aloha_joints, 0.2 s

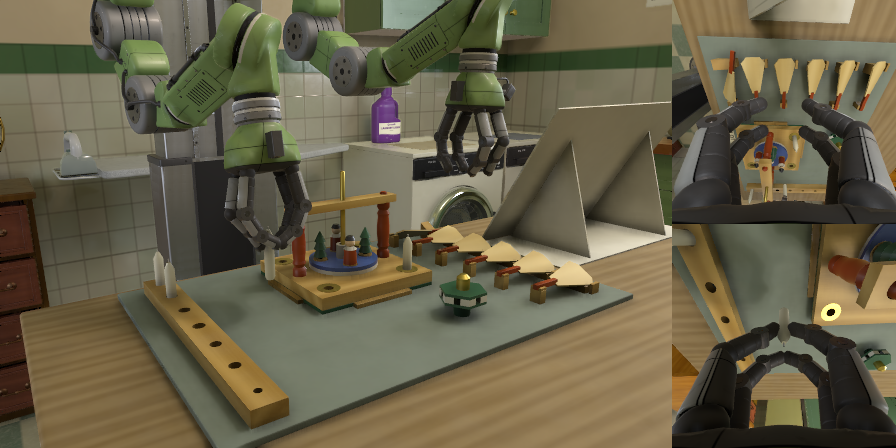R joints -8 -13 44 81 134 125 55, 507 -150 113, 21 -1 -98, 3 100 -1, 6, tips 19 -11 145, 18 11 145, -18 5 142, -18 -5 142. L joints 7 -17 69 63 69 -153 -120, 478 227 173, 0 -7 -100, 100 0 0, 38, tips 18 27 147, 18 -27 147, -18 -27 147, -18 27 147. Torso joints 832. Base. Camera 1112 -437 309, -82 52 -25, 54 84 -1
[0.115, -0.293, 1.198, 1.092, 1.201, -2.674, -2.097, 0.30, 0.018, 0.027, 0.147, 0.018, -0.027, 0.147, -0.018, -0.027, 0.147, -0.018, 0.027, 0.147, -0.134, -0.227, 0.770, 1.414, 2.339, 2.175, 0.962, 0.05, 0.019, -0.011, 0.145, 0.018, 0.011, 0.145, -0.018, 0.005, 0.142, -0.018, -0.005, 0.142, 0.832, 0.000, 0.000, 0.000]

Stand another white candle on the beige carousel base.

[0.116, -0.295, 1.199, 1.093, 1.202, -2.674, -2.097, 0.30, 0.018, 0.027, 0.147, 0.018, -0.027, 0.147, -0.018, -0.027, 0.147, -0.018, 0.027, 0.147, -0.249, -0.132, 0.724, 1.353, 2.325, 2.164, 1.097, 0.00, 0.019, 0.016, 0.129, 0.018, -0.028, 0.119, -0.018, -0.025, 0.121, -0.018, 0.025, 0.121, 0.832, 0.000, 0.000, 0.000]
